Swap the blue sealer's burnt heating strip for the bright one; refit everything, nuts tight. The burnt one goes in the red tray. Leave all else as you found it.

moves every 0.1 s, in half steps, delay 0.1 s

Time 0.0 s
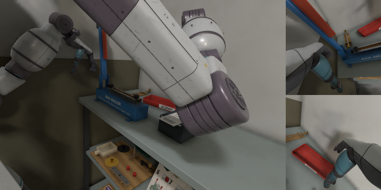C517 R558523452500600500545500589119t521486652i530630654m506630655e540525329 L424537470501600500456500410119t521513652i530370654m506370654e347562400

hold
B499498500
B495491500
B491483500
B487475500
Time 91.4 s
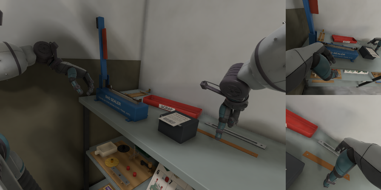C517 R592570392502600504570495571085t521486652i522630653m509555593e587455274 L438554433553570452441489420030t521467653i530417655m506417655e322536352

Re497514490
Re493530478
Re490540473
Re488542471
Re488540474
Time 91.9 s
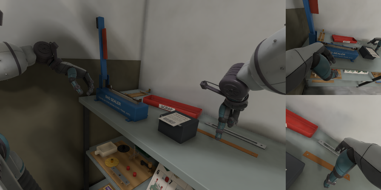C517 R592569392502600504570495571085t521486652i522630653m509555593e585461270 L438554433553570452441490420030t521467653i530417655m506417655e322536352

Re488540477
R500500500e488538477
Re487540480
Re486540481
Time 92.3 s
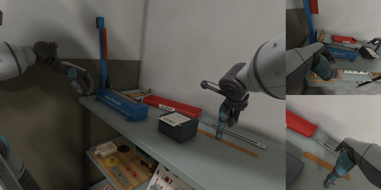C517 R592570392502600504570496571085t521486652i522630653m509555593e583469265 L438554433553570452441489420030t521467653i530417655m506417655e322536352

Re486538481
Re484538482
Re485540484
Re484538485
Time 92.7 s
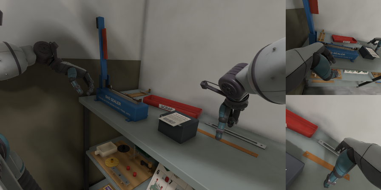C517 R592570392502600504570496571085t521486652i522630653m509555593e580477262 L438554433553570452441489420030t521467653i530417655m506417655e322536352

Re484538485
Re482538486
R498500501e482540489
Re482540489
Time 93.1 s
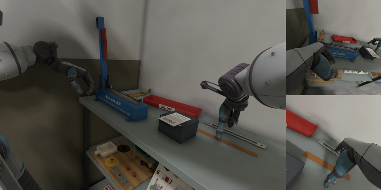C517 R592570392502600504570496571085t521486652i522630653m509555593e576485259 L438554433553570452441489420030t521467653i530417655m506417655e322536352

Re480540490
Re479540488
Re477542490
Re477544492
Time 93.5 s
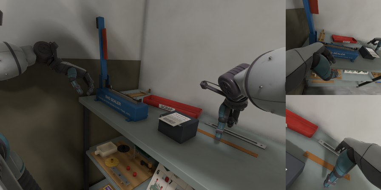C517 R592569392502600504570495571085t521486652i522630653m509555593e572493257 L438554433553570452441490420030t521467653i530417655m506417655e322536352

R500502500e477544492
Re475544494
Re472546496
Re469546496
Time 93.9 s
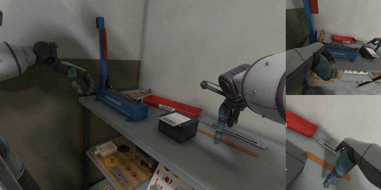C517 R592570392502600504570496571085t521486652i522630653m509555593e567502256 L438554433553570452441489420030t521467653i530417655m506417655e322536352

Re469548498
Re472544499
hold
hold
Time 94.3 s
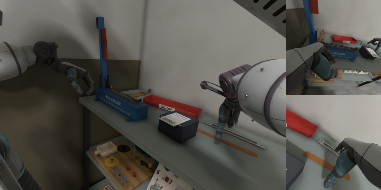C517 R592570392502600504570495571085t521486652i522630653m509555593e562509255 L438554433553570452441489420030t521467653i530417655m506417655e322536352

hold
hold
R500492500
R500482500500498500500t500506502i500498501
R500464500500496500500t500510501i499495501
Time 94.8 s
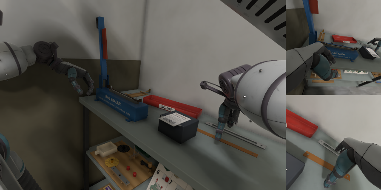C517 R592569392502600504570495571085t521486652i522630653m509555593e562509255 L438554433553570452441489420030t521467653i530417655m506417655e322536352

R497448500501490502500t500512501i499492502
R485438506504482502500t500511500i500492501
R467442512506474501500t500510500i500493500
R443458521506468501500t500511500i500495498
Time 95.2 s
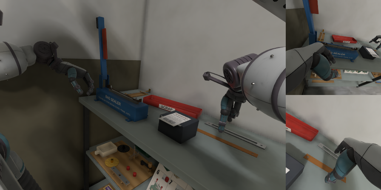C517 R590558393501600506563494577064t521501653i521616657m509555593e565503253 L438554433553570452441489420030t521467653i530417655m506417655e322536352

R422474529507464502500t500511500i500497498
R405488534507462502500t500512500i500496499
R401494537508460501500t500510500i500494500
R399494539508460501500t500509500i500491500
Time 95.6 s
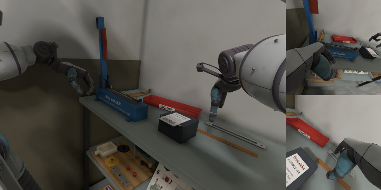C517 R572553400499599511539490592046t521516653i521609655m509555593e565503254 L438554433553570452441489420030t521467653i530417655m506417655e322536352

R401494537507462502500t500509500i500490500
R401494537507462502500t500508500i500489500
R402496539508462504500t500508500i500489500
R401496537508462504500t500508500i501489500e508512537
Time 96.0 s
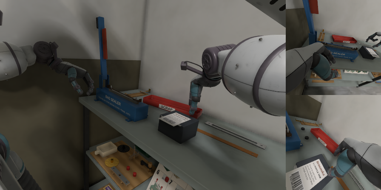C517 R554552407496599515516486598031t521524653i521598655m509555593e566507260 L438554433553570452441489420030t521467653i530417655m506417655e322536352

R401494537507462502500t500509500i501489500
R401494538507462502500t500509500i501489500
R402494539507462502500t500509500i501489500
R402494539507462502500t500503500i500494500
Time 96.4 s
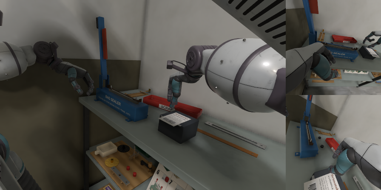C517 R533551414490598518490482598015t521535654i523584655m509555593e567510270 L438554433553570452441489420030t521467653i530417655m506417655e322536352

R402494539507462502500t500504500i501494500
R407496535507462502500t501503499i501495499
R414496532507466502500t501513496i502487496m500500497
R436496525506474501500t500502499i500498499m500500501
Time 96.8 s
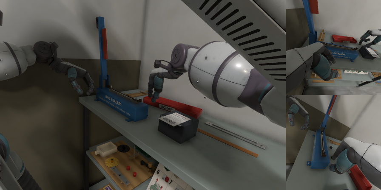C517 R512550423485597519463476590002t522542652i524574654m509555592e567514283 L438554433553570452441489420030t521467653i530417655m506417655e322536352

R458498517504484502500t500508498i501492498m500500498
R480498507501492502500t501513496i502487496m500500496
Rt502521492i504479492m500500496
Rt499491503i498510503m500500503
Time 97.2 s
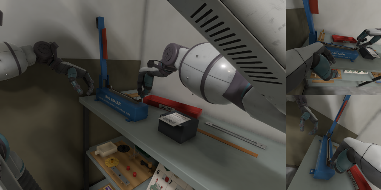C517 R506549425483597519456475586000t522550650i526565652m509555588e567515287 L438554433553570452441489420030t521467653i530417655m506417655e322536352

R500502500
Rt499489503i498511503
hold
Rt500498500
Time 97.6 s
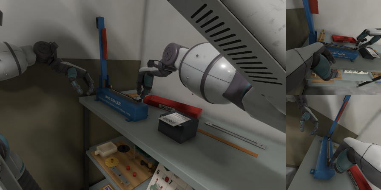C517 R506550425482597519456475586005t521540653i524576655m509555593e567515287 L438554433553570452441489420030t521467653i530417655m506417655e322536352

hold
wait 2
R502504499
R502512499
R500520500
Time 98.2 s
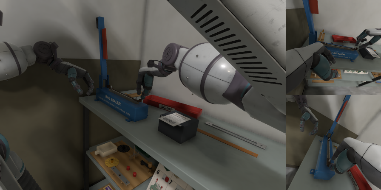C517 R506550425482597519456475586006t521540653i524577655m509555593e567516287 L438554433553570452441489420030t521467653i530417655m506417655e322536352

R500526500
R500522500
R500518500
hold
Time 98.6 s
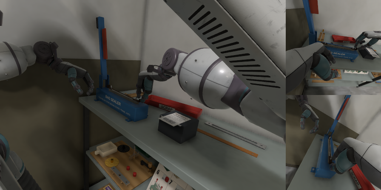C517 R506555425482597519456475586006t521540653i524577655m509555593e566517286 L438554433553570452441489420030t521467653i530417655m506417655e322536352

R499504498
hold
Rt500503500i500497500
Rt500505500i500495500
hold
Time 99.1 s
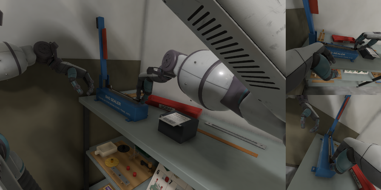C517 R506555425482597519456475586004t521541653i524576655m509555593e565517286 L438554433553570452441489420030t521467653i530417655m506417655e322536352

Rt500504500i501495500
Rt500504500i501495500
Rt500504500i501495500
Rt500504500i500495500
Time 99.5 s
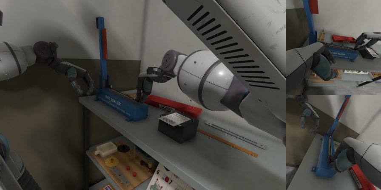C517 R506555425482597519456475586000t521546653i525569655m509555593e565517286 L438554433553570452441489420030t521467653i530417655m506417655e322536352

Rt500504500i500496500
Rt500504499i500495498
Rt502514494i503484493m500500497
Rt503524489i505475488m500499496
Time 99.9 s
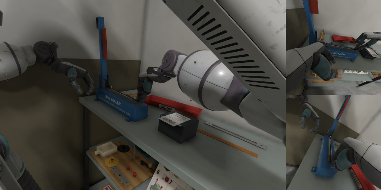C517 R506555425482597519456475586000t521548653i525567655m509555593e565517286 L438554433553570452441489420030t521467653i530417655m506417655e322536352

Rt503527488i505473487
Rm500500496
Rm500500496
Rt504525489m500500496
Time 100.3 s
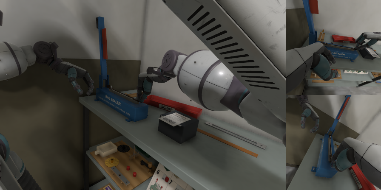C517 R506555425482597519456475586000t521550652i526565655m509554588e565517286 L438554433553570452441489420030t521467653i530417655m506417655e322536352

Rm500500496
hold
Rm500500496
hold
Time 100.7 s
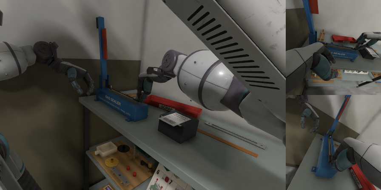C517 R506555425482597519456475586000t521550652i526566655m509554583e565517286 L438554433553570452441489420030t521467653i530417655m506417655e322536352

Rm500500497
hold
Rm500501498
R500496500504500502500
R500492500506500505500
